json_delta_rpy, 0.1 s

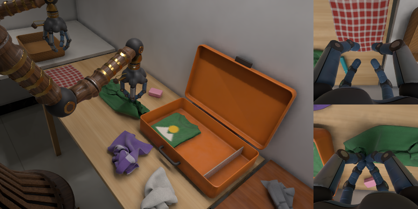R 679 -83 95, 1 0 -100, 62 79 1, 4, tips 0 -14 175, 11 2 174, 0 10 173, -9 0 172. L 506 464 190, 0 0 -100, -72 70 0, 50, tips 0 35 179, 35 0 179, 0 -34 179, -34 0 179. Base. Camera 101 -931 850, 52 59 -61, 79 -61 8

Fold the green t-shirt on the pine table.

{"right": {"position": {"x": -0.4, "y": -3.4, "z": -2.8}, "grip": 0.00}}
